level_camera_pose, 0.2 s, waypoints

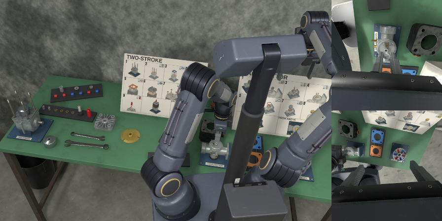R 504 709 968, 0 100 0, 100 0 10, 110. L 241 990 911, 0 100 0, 17 0 99, 16. Base. Camera 1137, 1 68 73, 100 -2 0
R626677492500600500600500510110 L560748478500600500517500599016 B500500500

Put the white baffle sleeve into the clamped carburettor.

L560748478500600500517500599013
